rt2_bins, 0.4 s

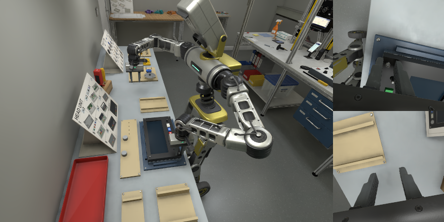R 380 -290 1032, 0 0 -100, 98 -19 0, 40. L 302 271 920, 0 0 -100, 98 -20 0, 21. Base. Camera 596 741 1645, -31 -70 -64, -93 37 5

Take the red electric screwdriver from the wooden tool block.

0 128 128 128 128 128 128 163 154 135 173 128 128 128 206 128 128 128
